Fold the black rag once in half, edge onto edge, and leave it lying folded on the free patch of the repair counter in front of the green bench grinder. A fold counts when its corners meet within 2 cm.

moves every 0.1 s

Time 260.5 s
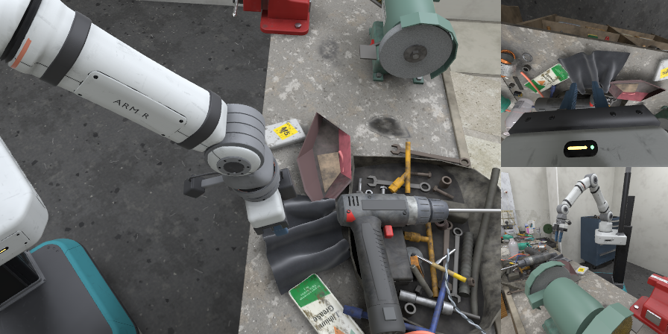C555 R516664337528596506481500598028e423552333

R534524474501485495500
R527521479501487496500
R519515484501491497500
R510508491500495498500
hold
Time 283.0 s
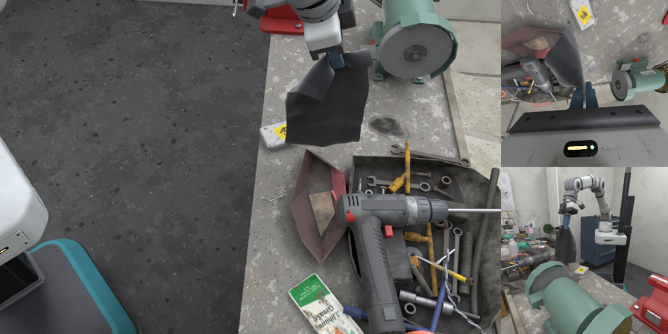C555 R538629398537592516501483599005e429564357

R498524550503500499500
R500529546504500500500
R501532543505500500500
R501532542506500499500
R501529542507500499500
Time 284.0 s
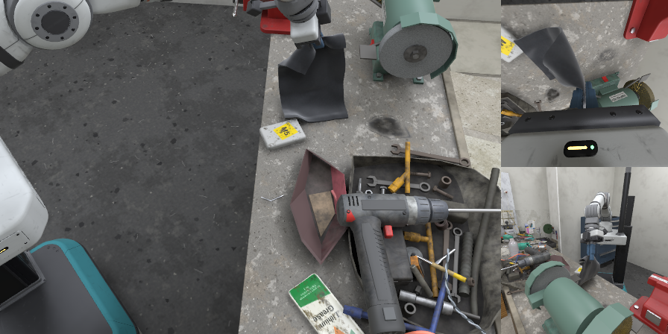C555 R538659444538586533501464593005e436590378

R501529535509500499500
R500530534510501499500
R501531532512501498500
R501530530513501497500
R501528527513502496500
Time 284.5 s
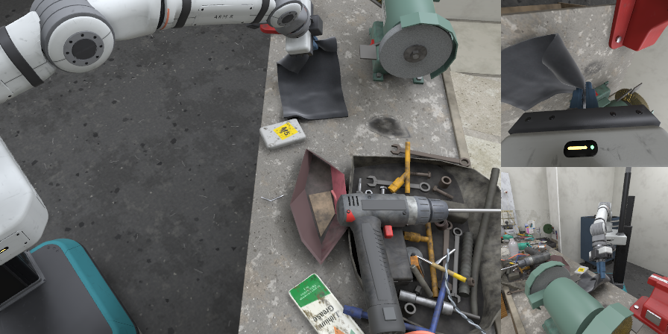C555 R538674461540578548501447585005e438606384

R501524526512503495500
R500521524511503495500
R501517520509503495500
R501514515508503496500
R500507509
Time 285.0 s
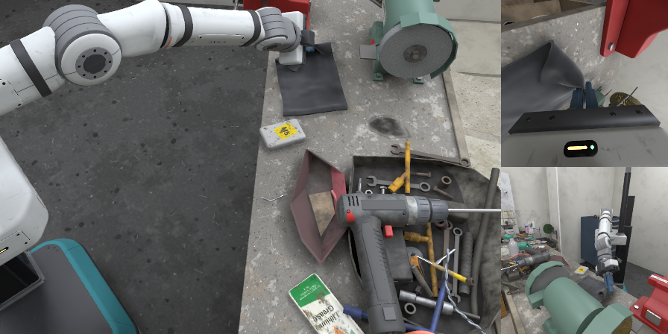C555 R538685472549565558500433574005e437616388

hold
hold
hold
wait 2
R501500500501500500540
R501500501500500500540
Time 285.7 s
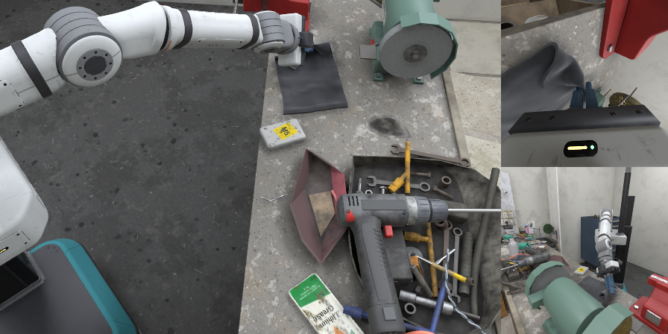C555 R538686473549564559500432573005e437617388

R500500500500500500540
R499499501500500500537
hold
R500500500
hold
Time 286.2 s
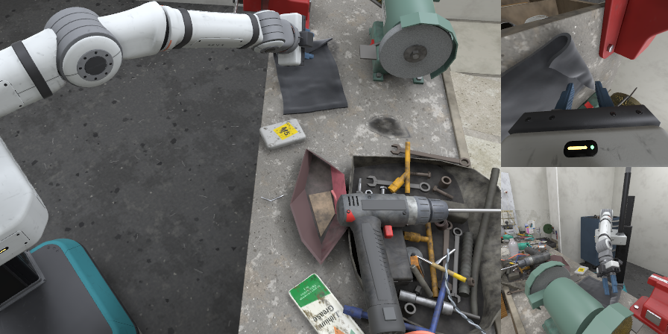C555 R538686473549564559500432574045e437617388

hold
hold
R497499504
R492499511501500500500
R487498517501500499500
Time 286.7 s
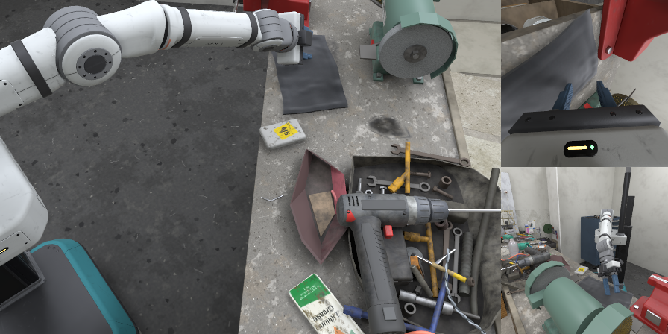C555 R536685475549564559500432573046e437617389

R485498519501501499500
R484497519501501499500
R484498519501501499496
R485491514500500500500
R487478507499499502491
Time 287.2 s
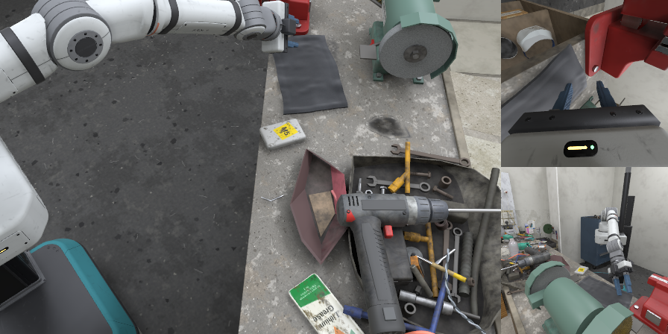C555 R528684484551562559500431572042e432613394

R491468494495497503500
R493468480490496505496
R495473468486496506500
R496478460484496506496
R497483458483496506500
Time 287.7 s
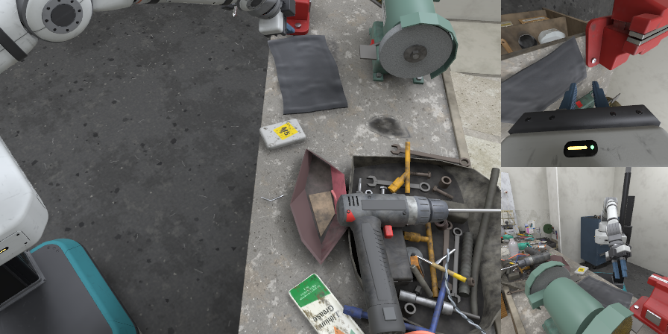C555 R525669473542576550500445584029e431595390

R497486459483497506500
R498488466485498505500
R498491475489499504500
R499496486493499503500
R500498494497500501503
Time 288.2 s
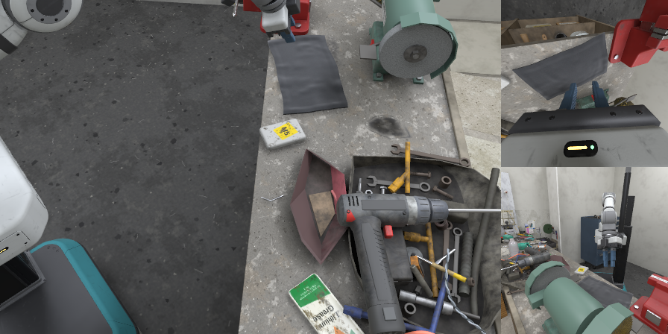C555 R524664458535588533500465594029e431589386

hold
R500500500500500500500
R500500500500500500496
R500500500
hold
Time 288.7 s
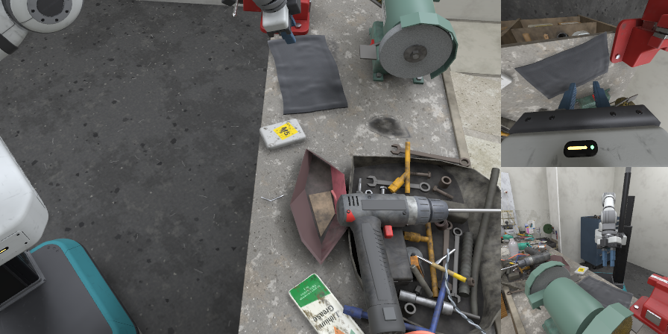C555 R524664458535588532501465594028e431589386

hold
R500501499
R502504494498499499500
R505509487495498498500
R509516478492497497500
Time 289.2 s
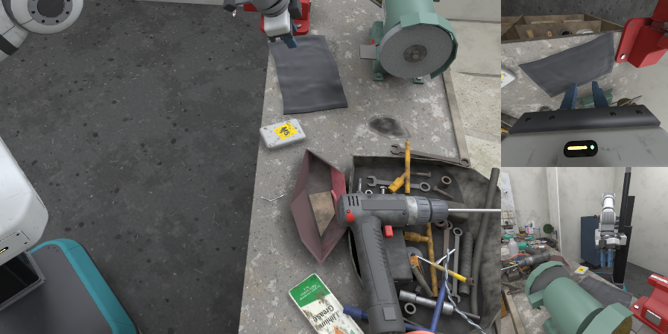C555 R525666454536589529498470595028e431589385

R512521471490497495500
R514524466488496494500
R514525465487496493500
R514526465487496493500
R515526466488495493500
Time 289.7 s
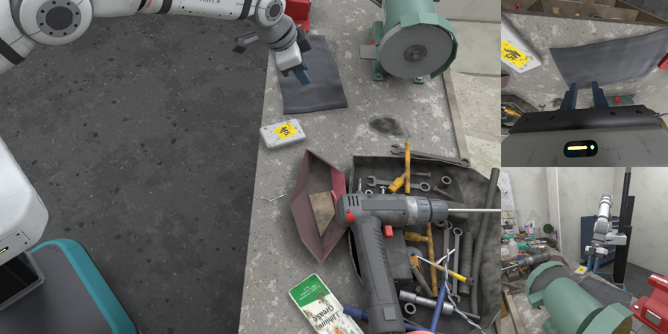C555 R533679437545589513489492599028e434592383

R514525473491496494500
R513524483494498495500
R510521492
R508515498499499499500
R504508500
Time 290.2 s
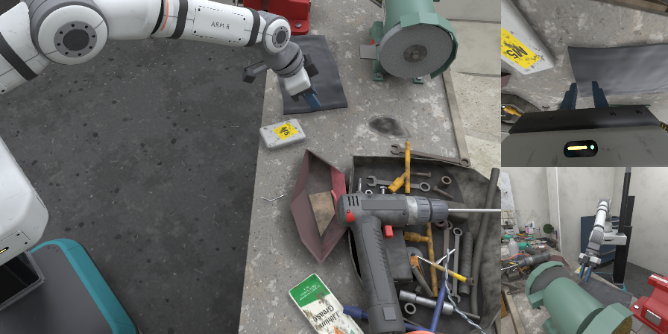C555 R539690431549587508485500599028e438599381

R501503500500500500500
hold
R500499500
hold
hold
hold
R500499500
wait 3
R500501500
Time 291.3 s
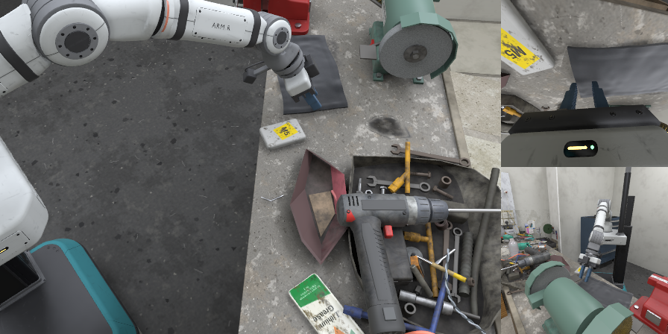C555 R539690431549587508485500599028e438600382

R500503500
R500504500
R500504500
R500504500
R500505500
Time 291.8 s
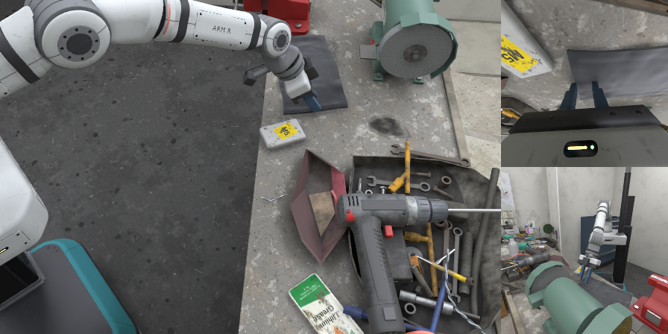C555 R539692431549587508485500599028e438601382

R500505500
R499505500
R500500500
hold
hold
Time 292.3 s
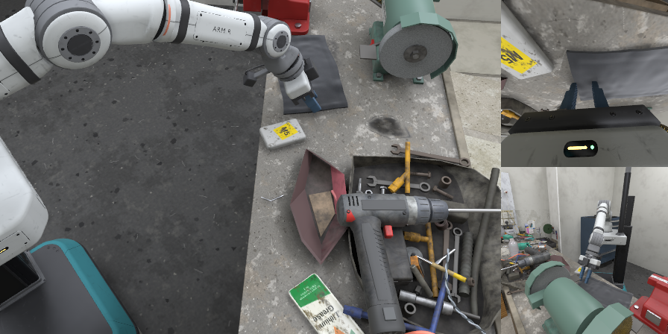C555 R539692431549587508485500599028e438602382

hold
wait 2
R499500500500500500490
R500500500500500500490
R500500500500500500490
R500501500500500500490
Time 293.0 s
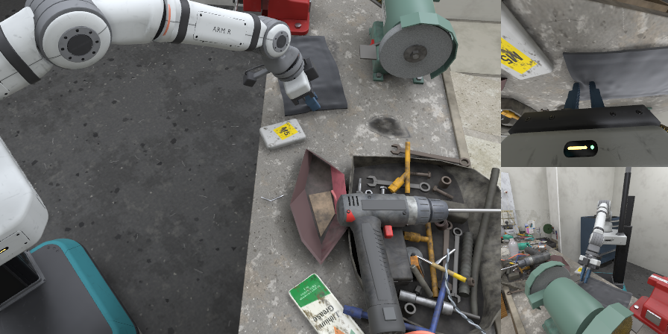C555 R539692431549587508485500599014e438602382

R500501500500500500491
R500500500500500500493
hold
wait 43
R500499499
R501493496
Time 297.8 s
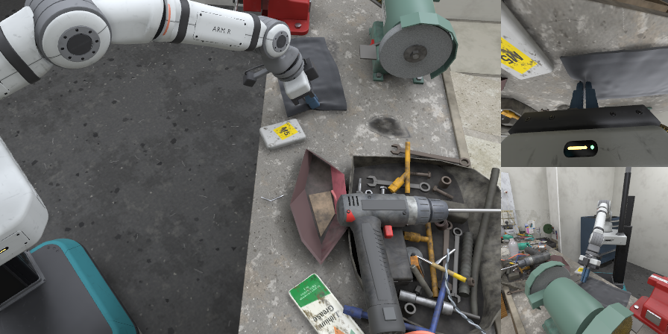C555 R539692431549587508485500599004e438601382

R502485492
R503477487
R504474483
R506476476499501500500
R507479470
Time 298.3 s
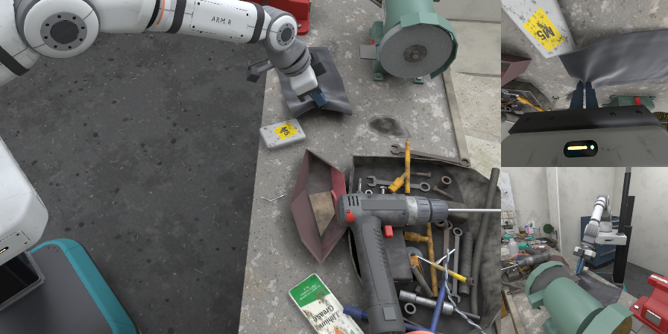C555 R541681421549587507486500599004e438592377

R506479470500500500500
R504477478502500500500
R499480504503500501500
R495485528503500501500
R493490542504500501500
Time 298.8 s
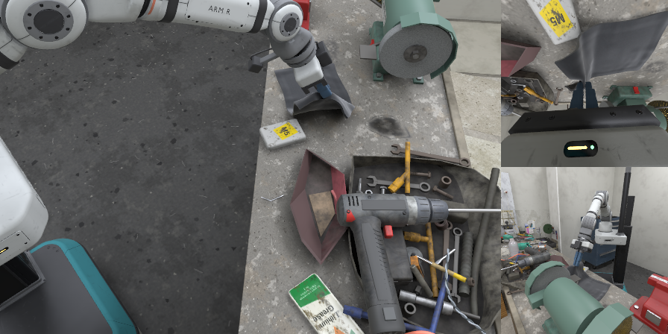C555 R541671422549587511485496599004e437586374

R493493542505500501500
R493498540505500500500
R493504537504500500500
R494505529503500500500
R496504518
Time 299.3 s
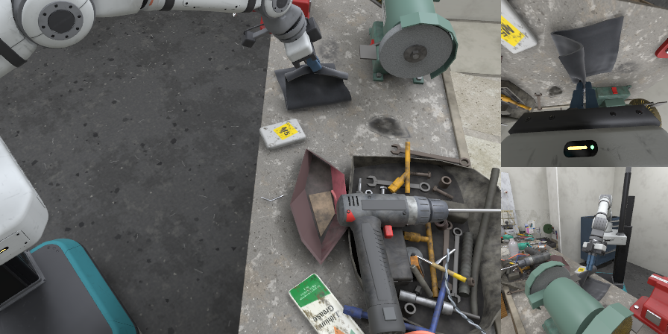C555 R537671440548586516486489598004e435592382

R498501508502500500500
hold
hold
hold
hold
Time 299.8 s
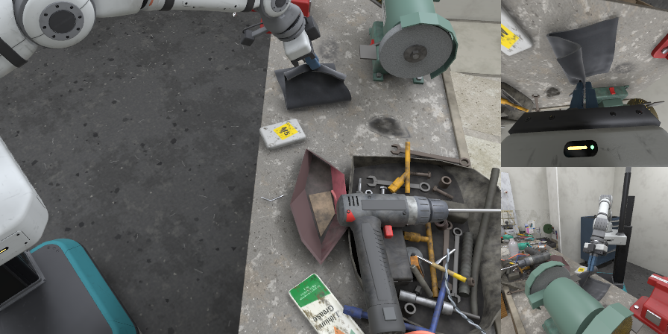C555 R537672441548586518486488598004e435593382

R500500500
hold
hold
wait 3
R500506506501499500500
R501513512502498500500
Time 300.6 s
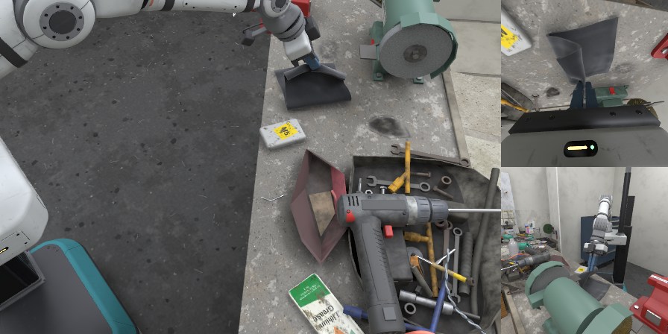C555 R537672442548586518485487598004e435594383

R501521518503498501500
R501524521503498501500
R500524519503499500500
R500522515502499500500
R499517510
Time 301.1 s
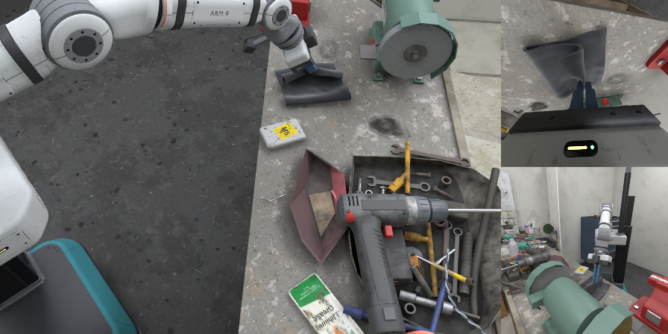C555 R537684451546585523483483597004e437608387

R499514507
R499507504
hold
R500500500
R500500500
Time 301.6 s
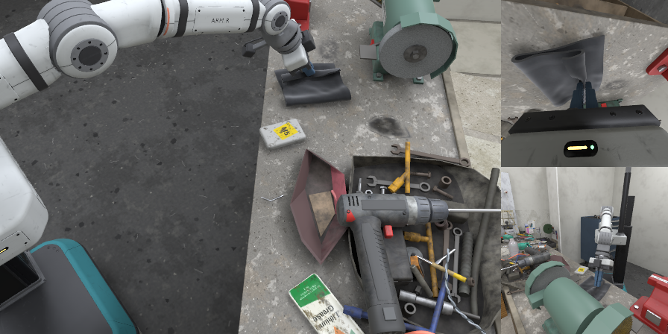C555 R537688453546585524483483597004e437612388

R500500500500500500524
hold
hold
hold
hold
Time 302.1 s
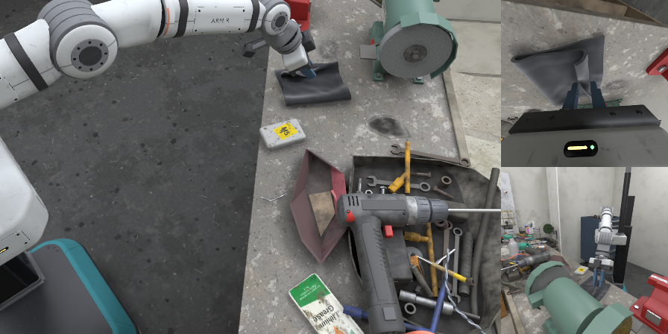C555 R537688453546585524483483597027e437612388

hold
R500498500
R500491502502500500500
R498482505503500500507
R494472504503500501500
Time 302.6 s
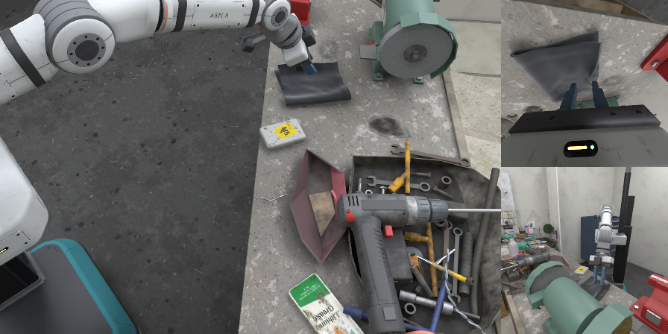C555 R536683455546585526483480596028e436609388

R489465502503500502522
R481461495500500503500
R474462489496499503536
R471464487494499503500
R472467487494499504540
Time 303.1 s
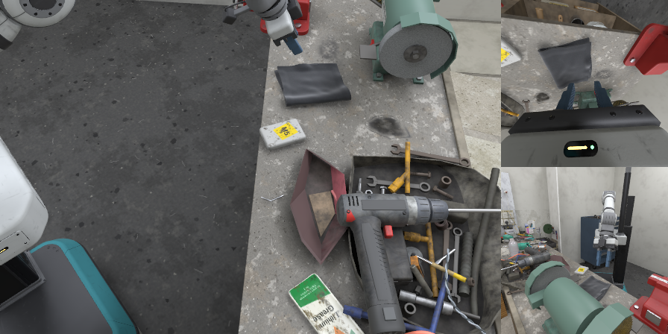C555 R525664451542588523483483597041e430586385

R479475489495500503533
R486483492497500502500
R493492496
R497497499499500501500
hold
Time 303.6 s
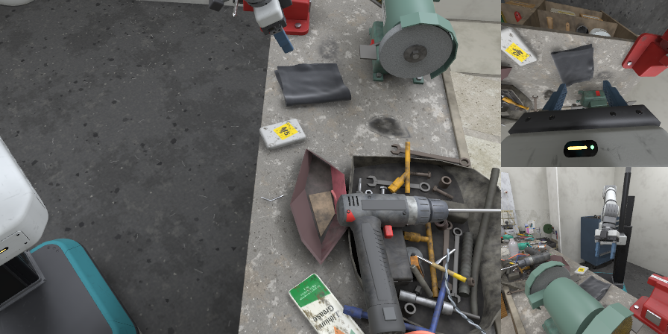C555 R520657448540590520483486598070e426577383

hold
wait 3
R500501499
hold
hold
hold
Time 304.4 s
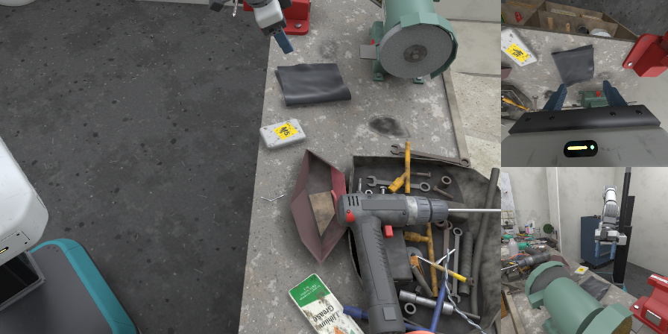C555 R520658448540590520483486598070e426577383

R501500491500501500493
R503502480499503501477
R505504464498505502500
R506506454497507502466
R507506446497508503500
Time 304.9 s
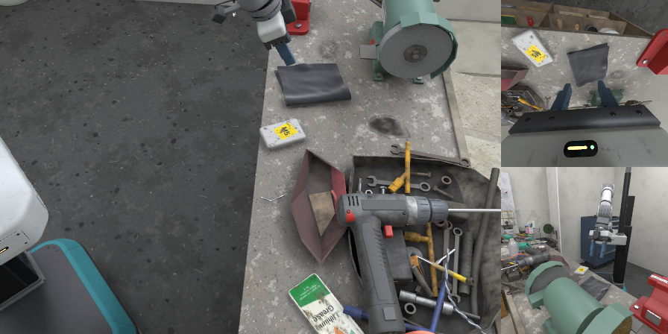C555 R522659435539591515490488599046e426573378

R507506444497509503467
R507507443497509503500
R507508444497509503478
R508510446497508503500
R509514449496506502490
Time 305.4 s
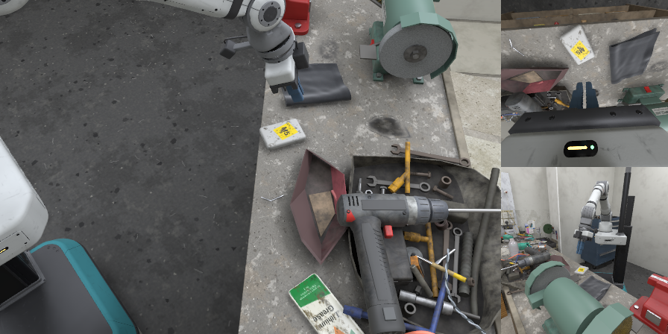C555 R526664405536593504506493600002e430569366

R510519452496503502500
R511524456497502501500
R512527461497501500500
R512529466497500500500
R512530478498500500500
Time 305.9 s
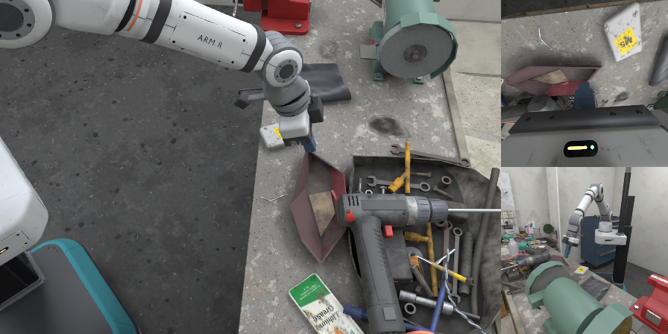C555 R532676384534594498509499600000e436574359

R511530490
R509527503
R507521510
R503512517
R500504523
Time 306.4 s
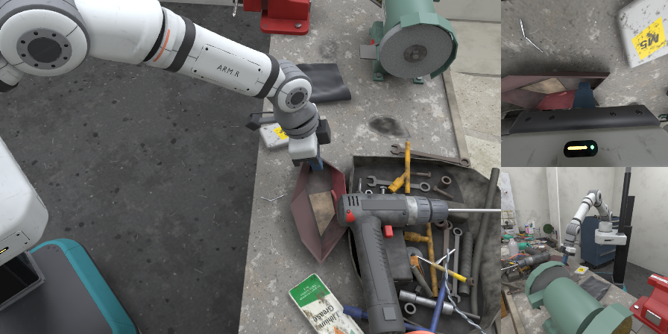C555 R536689385534594497509500600000e442584360

R501500526500500499500
R504500526501500498500
R507500525502500498500
R507499524503500498500
R506499524502500497500
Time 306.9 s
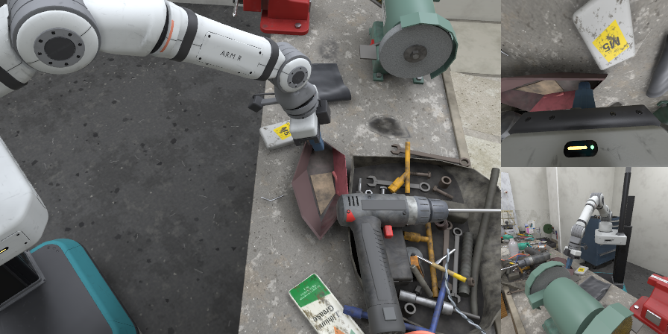C555 R538689398536593499509497600000e442590367

R506500524502500497500
R505500524502500498500
R505500523502500498500
R504500521502500498500
R503500517501500498500
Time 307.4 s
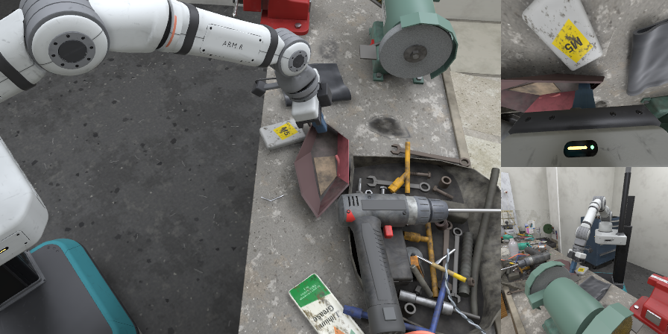C555 R541689410540592502509494599000e442596372

R502499510
hold
R500500500
hold
R500499499
R499494494501500500500
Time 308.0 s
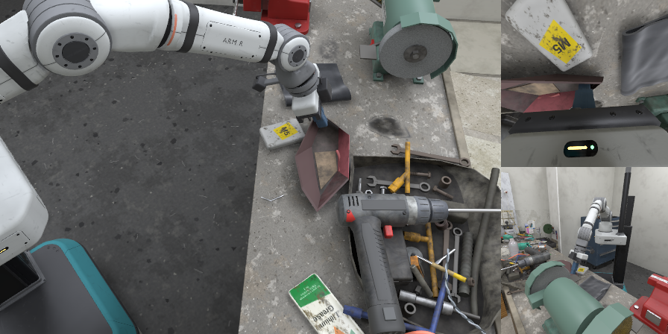C555 R541689413541591502509493599000e441597373

R498486490
R495474492501500501500
R492465498500500503514
R485461504501500503512
R477462509502500503530
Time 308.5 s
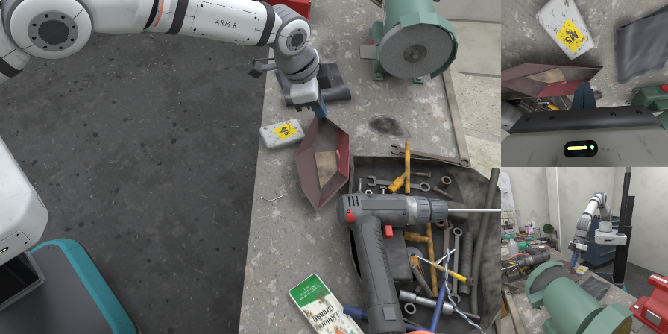C555 R538675410539592504509492599005e438585370

R470464514502500503500
R467466518502500503536
R465468520502500503500
R465468520503499502540
R467469519503499502533
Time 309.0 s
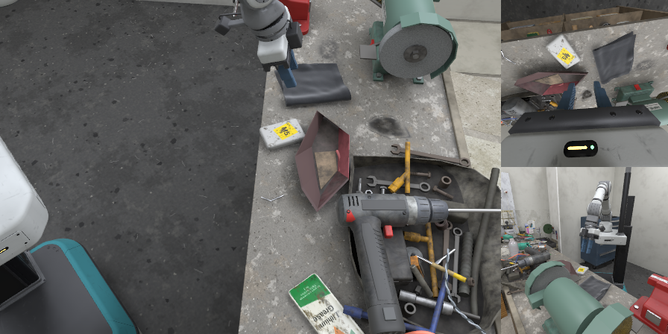C555 R521657419535593508509488599039e426567371

R470472517502500502530
R477479513501500502500
R484486508501500502500
R492493504
hold
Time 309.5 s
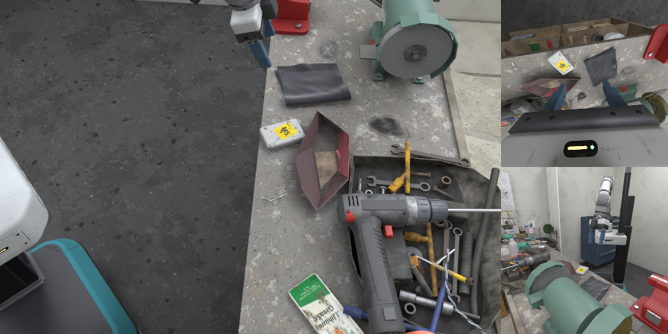C555 R510647425532594511509486599069e418559371

hold
hold
hold
hold
hold
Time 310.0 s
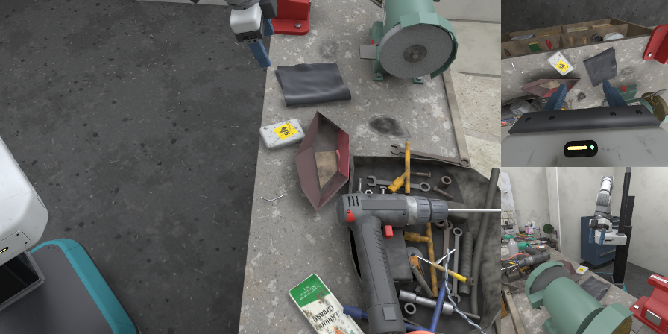C555 R510647425532594511509486599069e418559372

hold
hold
hold
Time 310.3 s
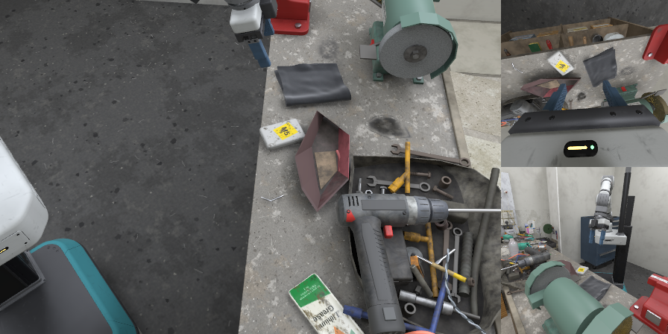C555 R510647425532594511509486599069e418559372

hold
hold
hold
hold
hold
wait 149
done
